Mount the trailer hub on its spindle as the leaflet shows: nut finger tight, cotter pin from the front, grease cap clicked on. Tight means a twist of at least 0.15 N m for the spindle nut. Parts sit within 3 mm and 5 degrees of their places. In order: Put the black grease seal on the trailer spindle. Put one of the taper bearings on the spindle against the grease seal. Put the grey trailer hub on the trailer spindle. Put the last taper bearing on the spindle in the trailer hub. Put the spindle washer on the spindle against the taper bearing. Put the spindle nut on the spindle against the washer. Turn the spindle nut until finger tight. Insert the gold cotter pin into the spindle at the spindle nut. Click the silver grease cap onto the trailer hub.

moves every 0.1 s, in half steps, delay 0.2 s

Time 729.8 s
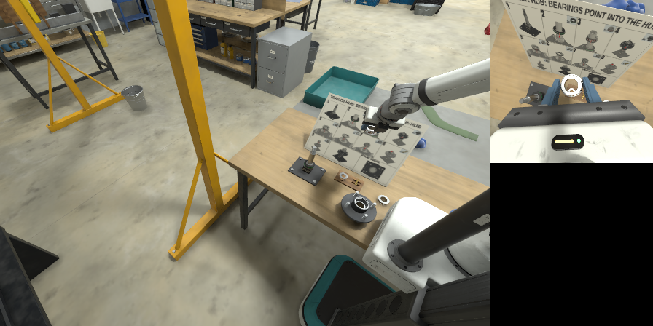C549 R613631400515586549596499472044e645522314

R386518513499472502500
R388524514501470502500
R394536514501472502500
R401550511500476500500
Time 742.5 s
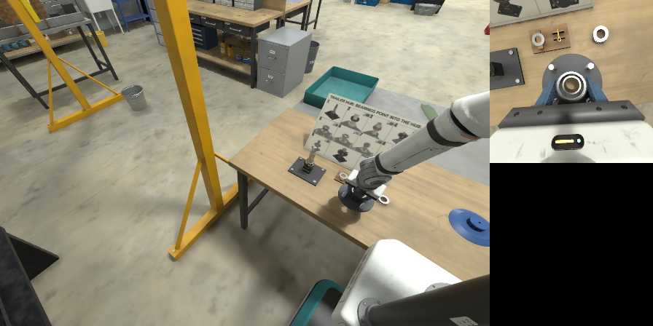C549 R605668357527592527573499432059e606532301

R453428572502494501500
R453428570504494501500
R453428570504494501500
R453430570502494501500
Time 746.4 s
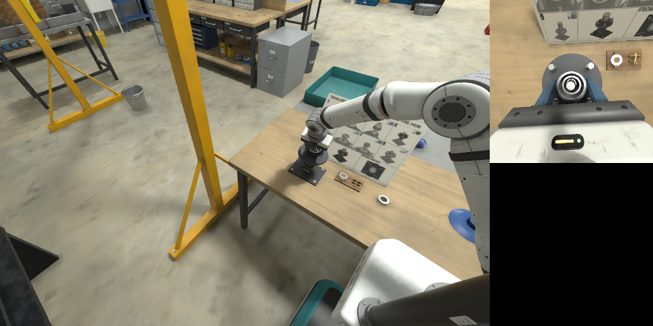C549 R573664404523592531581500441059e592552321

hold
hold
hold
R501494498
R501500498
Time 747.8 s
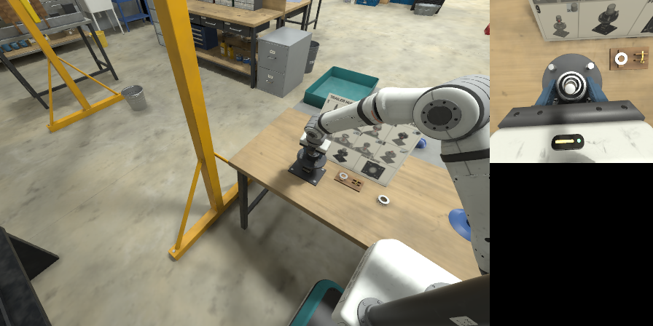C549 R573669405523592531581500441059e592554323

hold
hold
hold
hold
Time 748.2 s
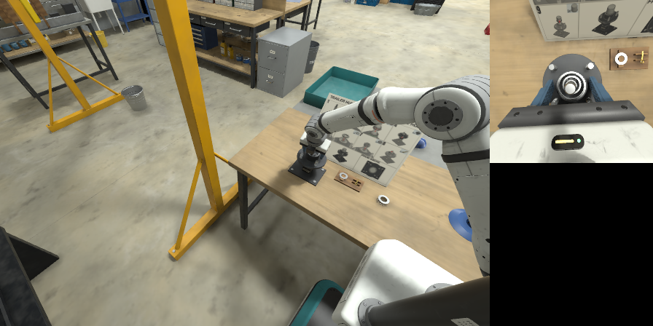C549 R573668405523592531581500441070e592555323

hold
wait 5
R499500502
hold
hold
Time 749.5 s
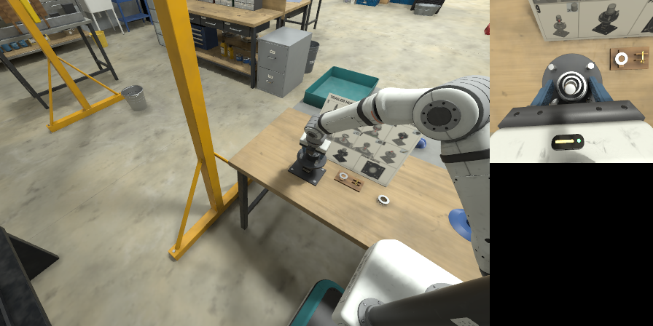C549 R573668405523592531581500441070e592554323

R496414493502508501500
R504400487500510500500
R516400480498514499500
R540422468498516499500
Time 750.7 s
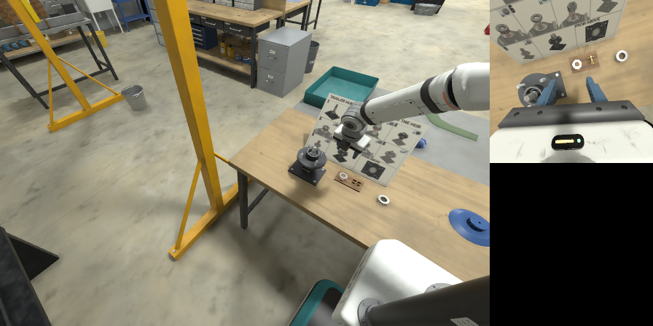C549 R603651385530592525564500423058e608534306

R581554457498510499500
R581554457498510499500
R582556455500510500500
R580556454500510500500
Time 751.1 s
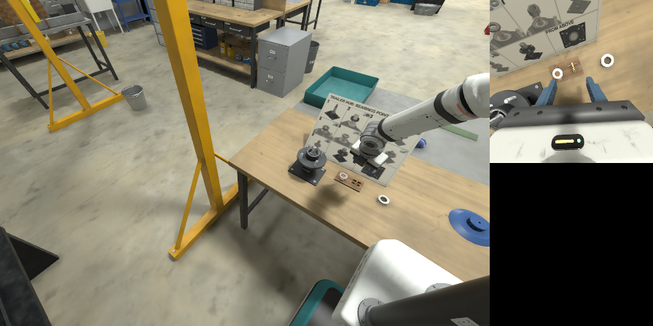C549 R620663376532592522558500418058e614535309

R579556456500512500500
R579556456500512500500
R577558457500512500500
R562556464500508500500
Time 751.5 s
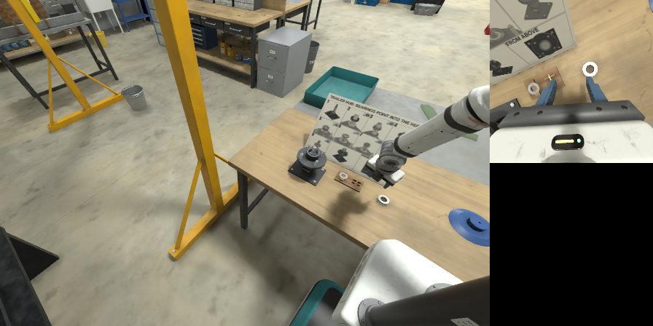C549 R637675366533592520551500414058e621538314

R547550474
R525538486
R510526494
R500512500
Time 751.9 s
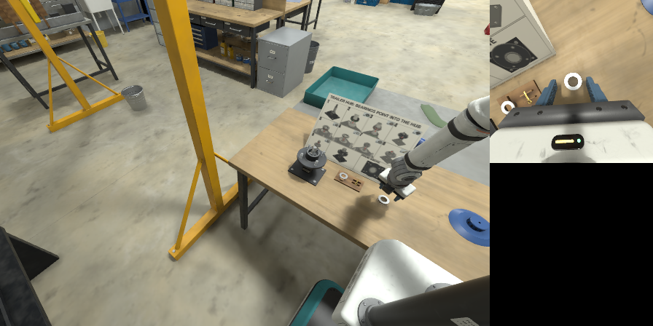C549 R647686361534592519548500412058e628544321

hold
hold
hold
hold
hold
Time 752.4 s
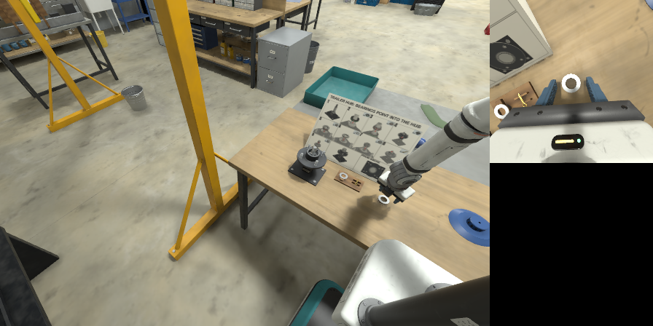C549 R647687361534592519548500412058e627545322

R499506502
R501516502
R501526502
R501530502498500499500
R499526502
R500518500
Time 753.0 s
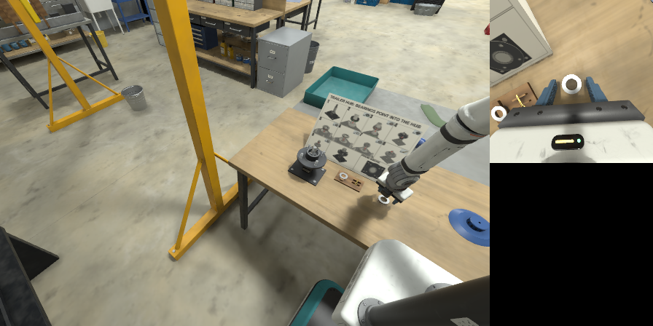C549 R648691361534592519548500412058e628549326

hold
hold
hold
R500500500500500500460
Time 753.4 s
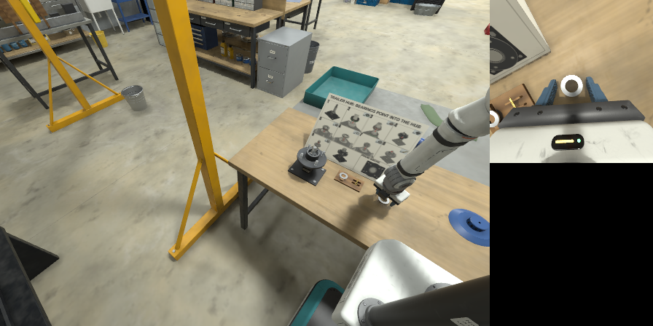C549 R648694361534592518548500412058e628551328

R500500500500500500460
R500500500500500500460
hold
R500500500500500500460
R500500500500500500490
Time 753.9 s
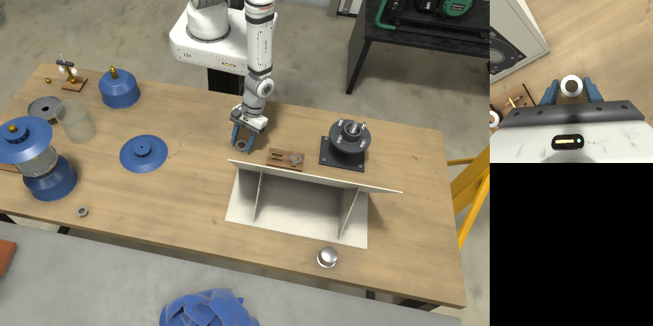C556 R507743429478592468417500555045e509600468

R503492503500500500490
R507480504500498500490
R523462508500494500500
R544446514500488500500
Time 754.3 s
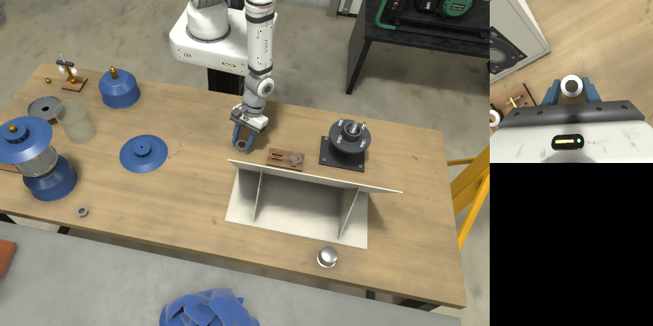C556 R507742429478592468417500555044e509598469

R564438522500486500500
R576436528500484500500
R584440528500482500500
R588444523501484499500
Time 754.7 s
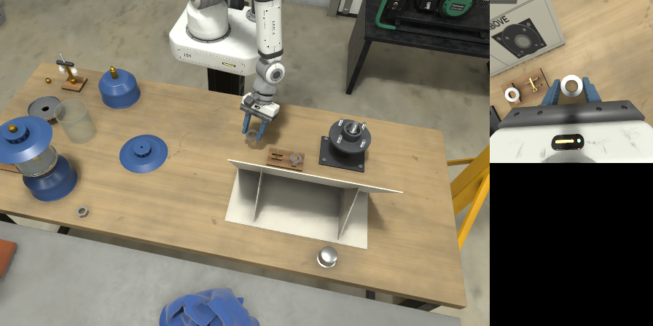C556 R519729434481592466412499547044e511589482

R590446516501484499500
R592448508499486499500
R593450498499484499500
R597452491500482500500
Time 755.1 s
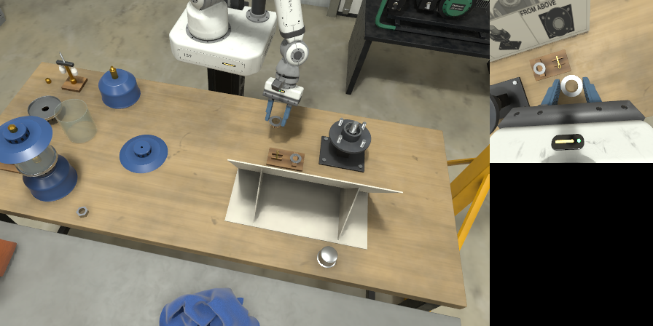C556 R538718437486592464407500536044e514584493

R596454483500482500500
R596458481500482500500
R597460476500484500500
R596460472500484500500
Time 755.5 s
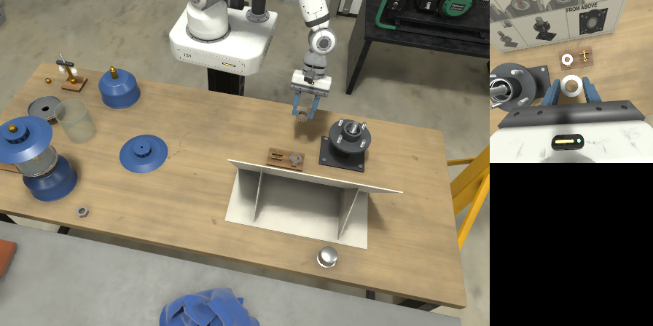C556 R559708435490592463403499524044e518584496

R595462469499482499500
R597462471499480499500
R593468472499482499500
R583476474500486500500
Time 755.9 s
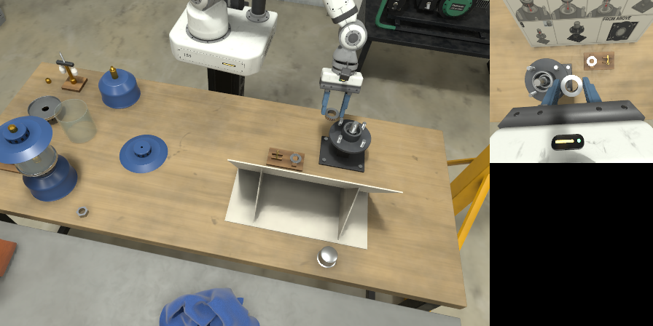C556 R576701430494592462401499513044e523587496

R560490480
R532506489
R511512497
hold
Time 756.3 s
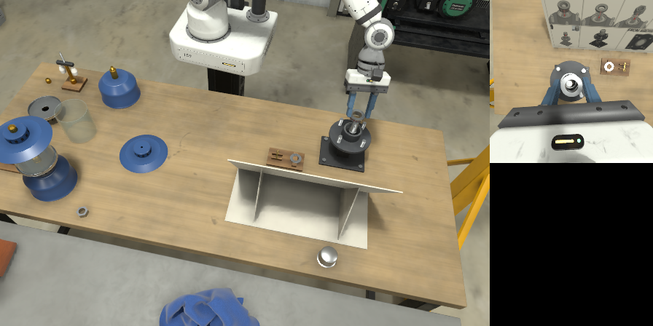C556 R592698425497592462400499505044e531594493

hold
hold
R500500500
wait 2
R500508500
R500518500
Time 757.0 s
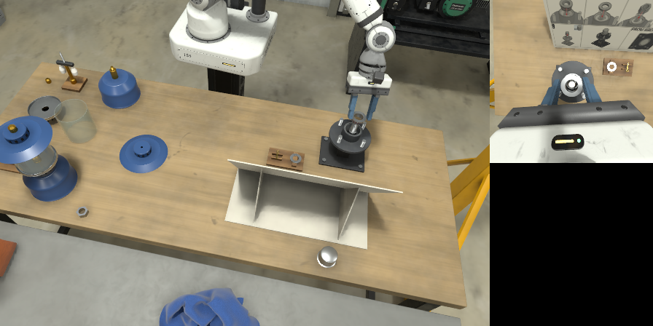C556 R593699425498592462400499505044e531594493

R500524500
R500524500
R499530501
R499536501
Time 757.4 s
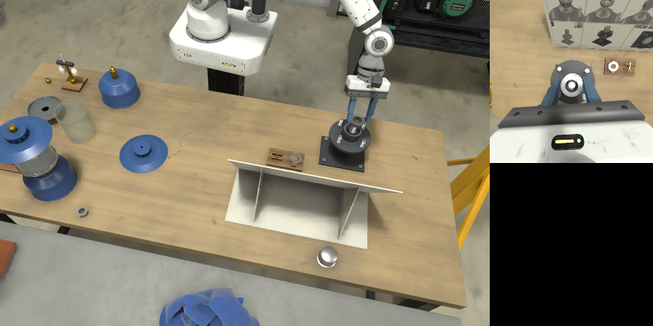C556 R593703425497592462400499505044e532596492

R500532500
R500522500
R500516500
R500514500
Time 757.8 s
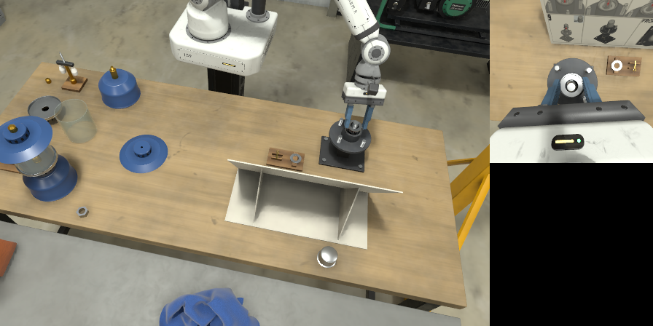C556 R593710425498592461400499505044e535599490

R500508500
hold
hold
hold
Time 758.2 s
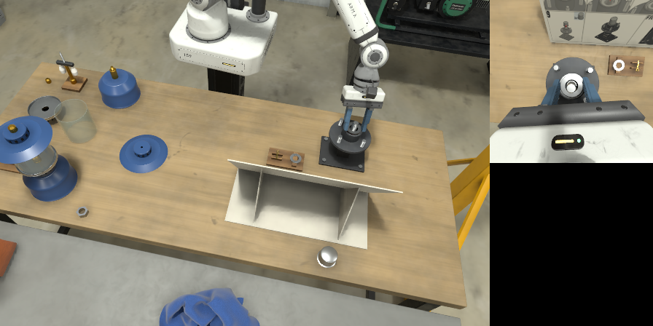C556 R593712425498592461400499505044e536600490

R500500500500498500514
R500500500501498499510
hold
hold
hold
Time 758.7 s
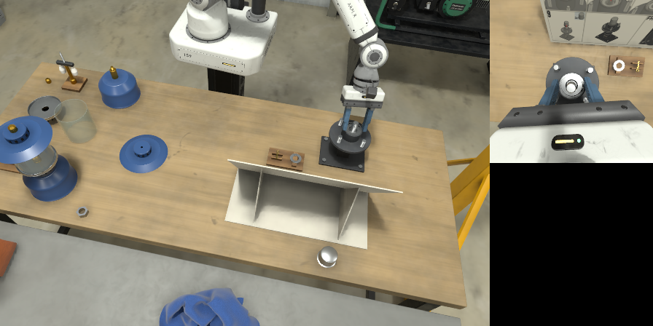C556 R593712425498592462400500504057e535600490

hold
R500486503499502501500
R497468506
R490440510499506499500
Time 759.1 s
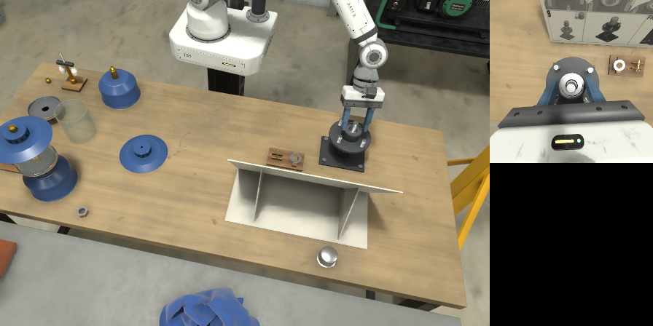C556 R593712425498592462400500504054e535600490

R476424516499508499500
R450436521500510500500
R424468525499512501494
R410510522499512501500
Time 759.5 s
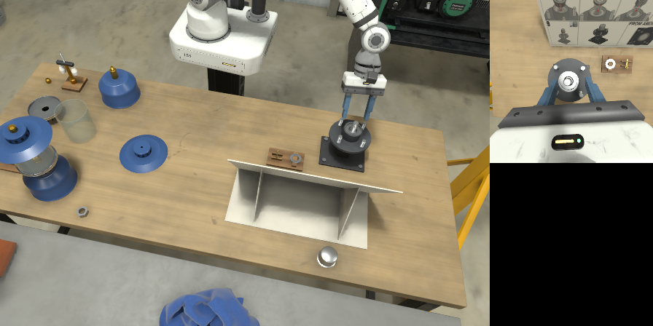C556 R589699427497592461400500509054e531594494

R410540516500508500500
R414560506500508500500
R419568495500508500500
R429574482499508501500
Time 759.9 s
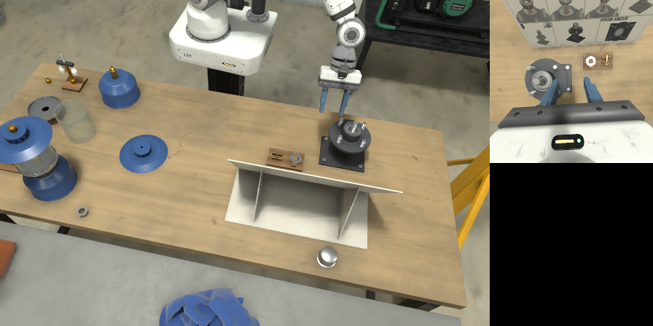C556 R569704431494592461401501517048e521586496

R438576466499508501500
R452578452500508500500
R463578446500508500500
R473572453
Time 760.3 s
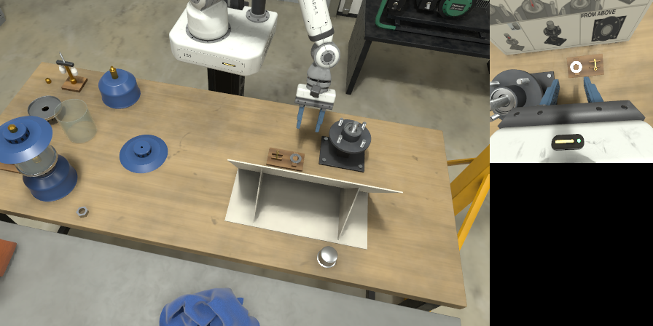C556 R555720425491591461403500523048e522592486

R482562466499502501500
R491544483
R497528494
R500512500
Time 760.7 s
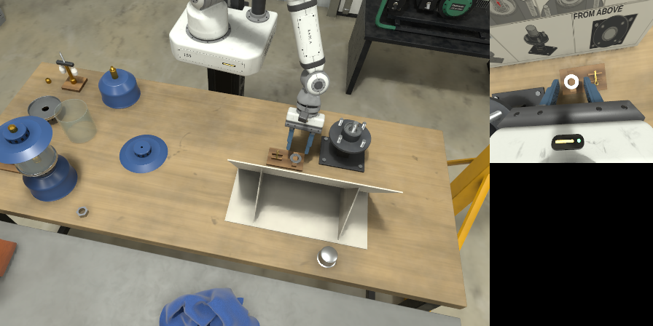C556 R551734417490591461403500525048e525601477

hold
hold
hold
hold
R500506500
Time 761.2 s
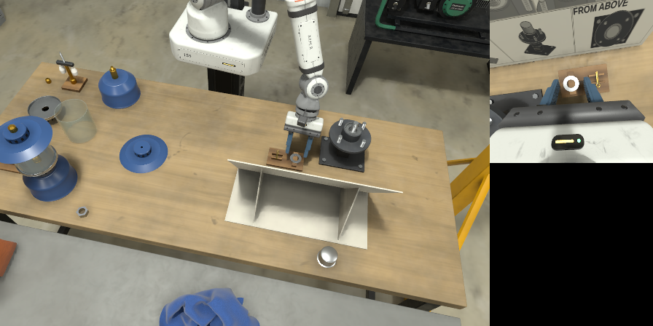C556 R551735417490591460403500525048e526603476

R501516499
R503526497
R503532497
R501528499
R500518500
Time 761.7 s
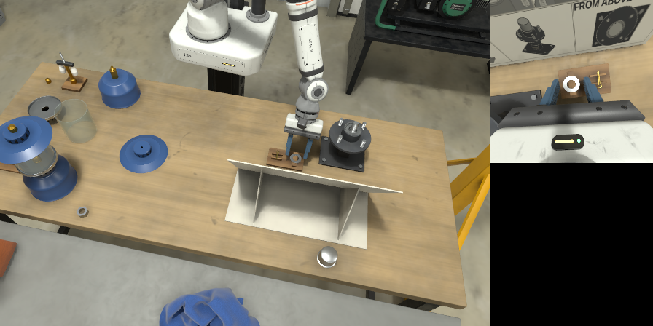C556 R552739416490591460403500525048e528606474

hold
hold
hold
R500500500500500500460
